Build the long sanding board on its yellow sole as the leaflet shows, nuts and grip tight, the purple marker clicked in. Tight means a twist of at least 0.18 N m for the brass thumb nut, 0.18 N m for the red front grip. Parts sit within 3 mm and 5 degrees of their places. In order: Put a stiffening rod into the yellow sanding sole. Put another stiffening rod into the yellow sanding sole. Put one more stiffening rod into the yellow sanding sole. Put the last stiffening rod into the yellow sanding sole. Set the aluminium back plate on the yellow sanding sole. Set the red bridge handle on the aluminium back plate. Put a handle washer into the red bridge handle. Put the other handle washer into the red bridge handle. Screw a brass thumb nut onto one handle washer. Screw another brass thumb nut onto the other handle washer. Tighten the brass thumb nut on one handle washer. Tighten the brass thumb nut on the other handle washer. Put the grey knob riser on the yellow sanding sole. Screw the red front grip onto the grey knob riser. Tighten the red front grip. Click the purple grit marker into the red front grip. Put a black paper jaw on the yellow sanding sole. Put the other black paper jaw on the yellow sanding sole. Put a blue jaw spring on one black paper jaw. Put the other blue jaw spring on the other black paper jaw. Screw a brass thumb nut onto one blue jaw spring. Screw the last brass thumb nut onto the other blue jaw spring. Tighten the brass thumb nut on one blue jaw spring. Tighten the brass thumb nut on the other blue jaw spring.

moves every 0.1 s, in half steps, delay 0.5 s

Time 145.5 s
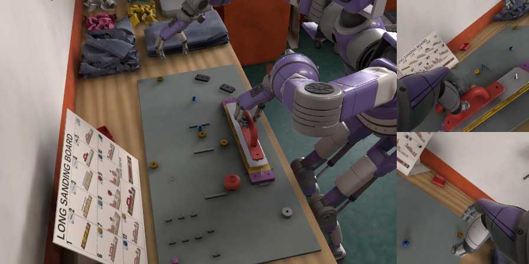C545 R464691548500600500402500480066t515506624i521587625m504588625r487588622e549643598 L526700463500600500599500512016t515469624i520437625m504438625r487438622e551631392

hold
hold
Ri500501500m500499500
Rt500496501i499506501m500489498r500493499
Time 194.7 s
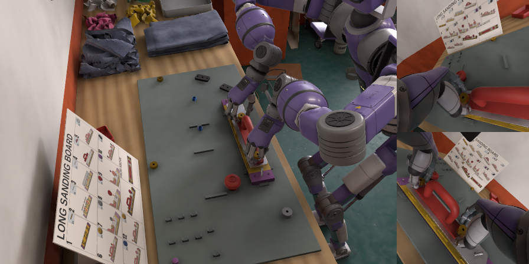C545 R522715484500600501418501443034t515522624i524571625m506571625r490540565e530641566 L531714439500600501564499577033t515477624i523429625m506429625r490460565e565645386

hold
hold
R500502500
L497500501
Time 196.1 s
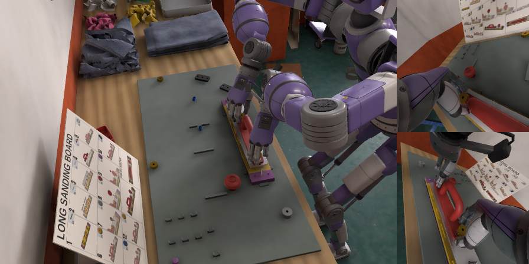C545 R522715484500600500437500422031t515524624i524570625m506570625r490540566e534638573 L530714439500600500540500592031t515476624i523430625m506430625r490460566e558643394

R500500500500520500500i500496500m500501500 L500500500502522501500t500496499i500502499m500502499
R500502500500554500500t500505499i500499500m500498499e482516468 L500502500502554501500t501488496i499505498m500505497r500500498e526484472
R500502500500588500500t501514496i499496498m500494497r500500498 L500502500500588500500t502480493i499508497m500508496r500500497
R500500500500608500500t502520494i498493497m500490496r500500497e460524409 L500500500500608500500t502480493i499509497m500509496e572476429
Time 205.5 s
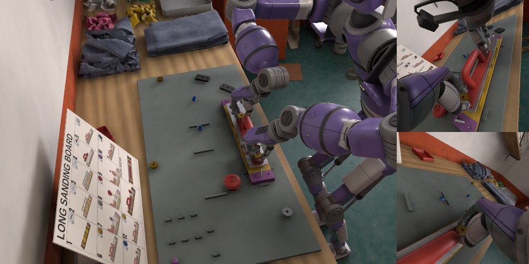C545 R522715484500600500431500572017t514529624i524561625m506561626r490542557e524640533 L531714439500600500586500449017t516469624i524437625m505436625r490459558e590633370

R498500499500446500500t500498500i500501500m500502500 L500500500498446499500t500501500i500498500m500498500e486540498
R500500500500410500500t500498500i500502500m500502500e505470553 L500500500498410499500t500501500i500498500m500498500
R499500502500392500500t500496500i500505500m500505500 L499500502500390500500t500505500i500495500m500495500
R499498502498390499500t500493500i500508500m500507500r500499504e518470590 L498498504499390502500t500506500i500494500r500500504
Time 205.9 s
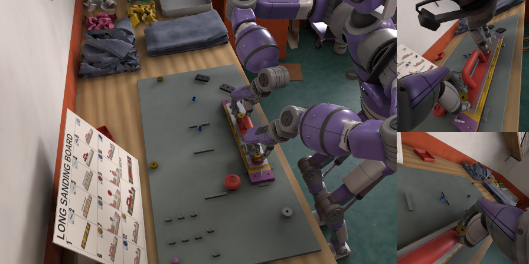C545 R522715484500600500430500571018t515529624i524562626m506562626r490543556e524639533 L531714439500600500587500451018t516470624i524436625m506436625r490458557e590635370

R500500500499388497500t500496500r500499505 L498500504499390502500t499505500i500496500r500501505e398510570
R503500499500388500500t500499500r500499506 L499500502497388501500i500499500m501498500r500501506e400510584
R502500501498388499500r500499505e535500606 L500502500498386499500r500500504e414514582
R500498500498394499500r500500504 L501500503498394499500e431502579
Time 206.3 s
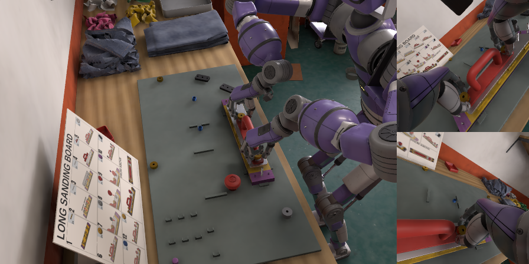C545 R521715484500600500405500531023t515526624i524564626m506564626r490542557e525636539 L531714438501600500600499496023t516472624i524433625m506434625r490459558e586641371

R497500501497434501500r500500503e522494548 L501502503498434499500e460492550
R498496499497474501500 L500500500498474499500r500500501
hold
hold
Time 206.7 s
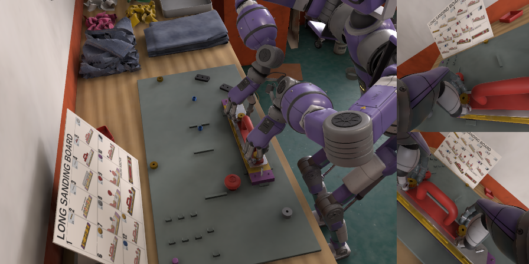C545 R522715484500600501412501453034t515522624i524571626m506571626r490540562e529631558 L530714439500600501572500569032t515477624i524429625m506430625r490460564e567644383

R500502500t500503500i500496500m501496500e499510502 L502500501t500497500i500502500m500502500
Rt500505500i500494500m501494500e499514506 Lt500495500i500504500m500504500
R500500500500502500500t500505500i500494500 L501500498500502500500t500495500i500504500
R500500500t500505500i500494500m500494500e500514509 Lt500495500i500504500m500504500
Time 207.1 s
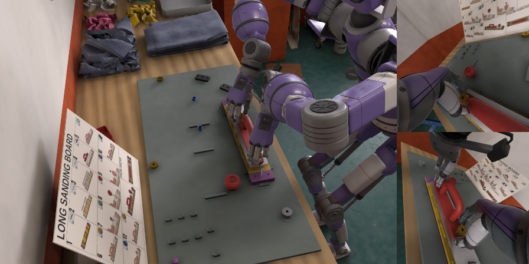C545 R522714484499600500437500422034t515522624i524571626m506571626r490540566e534630569 L530714439500600500539500592033t515477624i524429625m507429625r490460566e558644394

R500500500500502500500t500505500i500494500m500494500 L500500500500502500500t500496500i500504500m500504500
R500500500500504500500t500499500i500494500m500494500 L500500500500504500500t500498500i500504500m500504500
R500500500500510500500t500499500m500499499 L500500500500510500500t500501500i500504500m500504500
R500502500500522500500t501509497i499495498m499495497r500500499 L500500500500520500500t500496499i500501500m500501500
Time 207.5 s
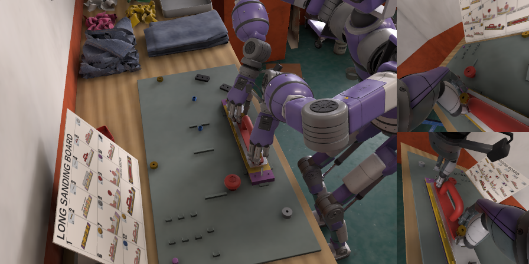C545 R522715484500600500437500422026t515526624i524567626m507567626r490540566e534631570 L530714439500600500539500592027t515474624i524432625m507432625r490460566e558643394

R500502500501554498500t502519495i498493497m499492496r500500497 L500500500500554500500t501487496i499504498m500503498r500500498
R500500500500588500500t503524492i498490496m499489495e466522440 L502500501500590500500t501479493i498507497m499506497r500500497e549476450
R500500500500606500500r500500497 L501500498500606500500t501478493i498509497m499509496
R498500499500612500500t502521493i498489496r500500497e465522398 L501500498500610500500t501480493r500500497e588480423
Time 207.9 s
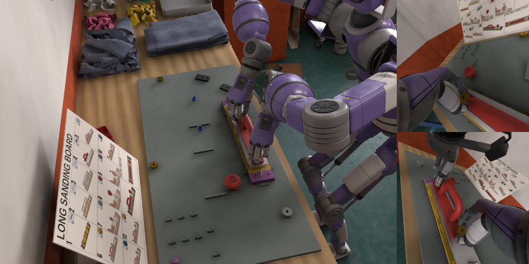C545 R522714484500600500435500424020t515527625i525562626m507563627r490540566e534633571 L530714439500600500542500591020t515472625i524436625m506436625r490460566e558643393

R498500499502612501500e471514390 L501500498500612500500t501481494i499510497r500500497
R498500499502610501500r500500497e481510392 L501500498500612500500
R500500500502606501500 L501500498503606499500r500500497
R500500500502600501500t504521493r500501497e496498421 L501500498503600499500e560476475
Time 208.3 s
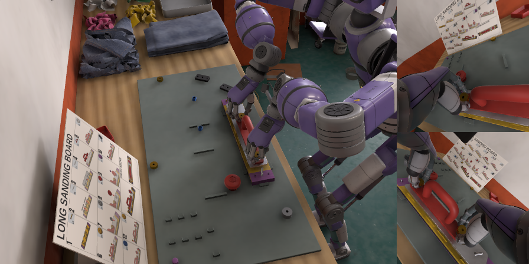C545 R522715484500600500408500461017t515530624i524561626m506562625r490540563e530637565 L531714439500600500578500562018t516469624i523436625m506436625r490460564e564641387

R500500500503570499500e501480441 L498500499502570501500t500482494r500499497
hold
Rr500501498 L500498500502504501500
R500500500500500500500 Lr500499498
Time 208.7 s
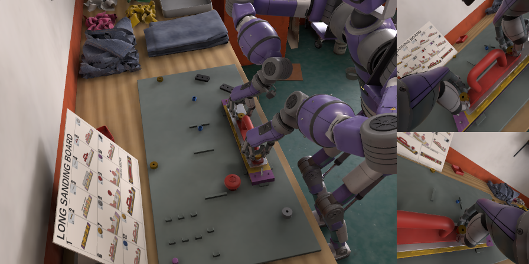C545 R522715484500600499408501539016t514530624i525560625m506562625r490540560e524640544 L531715439500600499599499487017t516468624i524436625m505437624r490460561e582638373

hold
hold
Lr500499499
hold
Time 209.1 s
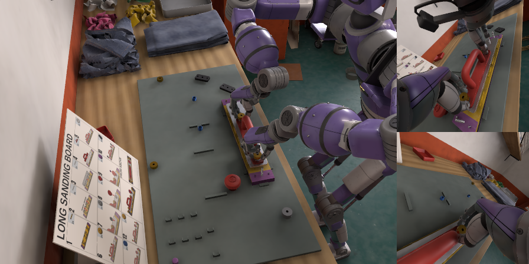C545 R522715484500600500431500572017t515530624i525561625m506562625r490541558e524640533 L531714439500600499586500450017t516468624i524436625m505437624r490459558e590634370

R500498500
R498498499
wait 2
Rt503518495i497490497m500491497r500501500 Lt500484495i498509497m500507497
R500498500500498500500t501508498i499496499m500496499 L500498500500498500500t500493498i499504499m500503499
R500498500500492500500t500499500i500501500m500501500r500499500 L500500500500492500500t500501500i500499500m500499500e502514496
R501500498500480500500t500499500r500499500 L500500500500480500500t500501500m500499500e503528493
